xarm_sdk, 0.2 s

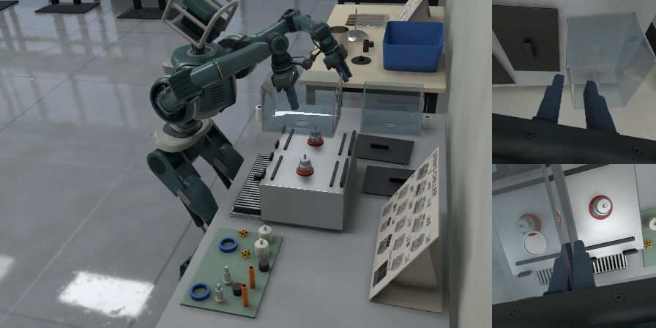R 497 -162 362, 26 4 -97, 23 -97 2, 3. L 481 341 245, 49 13 -86, -2 99 14, 26. Base. Camera 1187 -1541 1158, -45 70 -55, 86 50 -7
right.set_servo_cartesian([497.4, -161.5, 362.2, 178.7, -14.9, 13.6])
right.set_gripper_position(22)
left.set_servo_cartesian([480.6, 340.6, 245.4, 171.0, 29.1, 176.6])
left.set_gripper_position(197)
base.move(0.0, 0.0, 0.0)

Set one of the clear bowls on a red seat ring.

right.set_servo_cartesian([523.6, -209.4, 362.9, 179.7, -15.1, 13.4])
right.set_gripper_position(3)
left.set_servo_cartesian([480.3, 340.6, 245.3, 171.0, 29.1, 176.6])
